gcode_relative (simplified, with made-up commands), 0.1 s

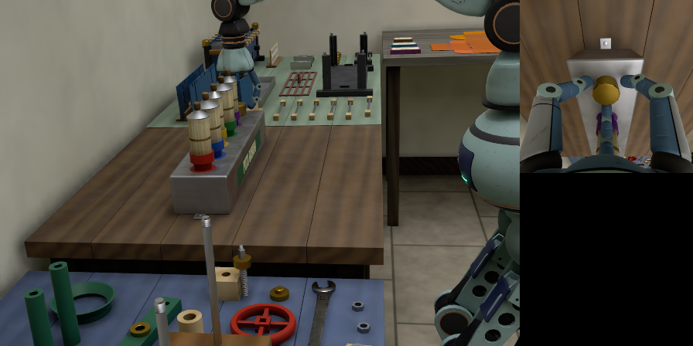R 606 -203 910, 0 0 -100, -86 52 0, 49, tips 0 -32 147, 28 16 147, -28 17 147. Base. Camera 252 1434 1352, 17 -92 -35, -98 -16 -6

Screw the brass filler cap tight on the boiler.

G91 G1 X0.0 Y0.0 Z0.0 A0.0 B0.0 C0.0 S48.8
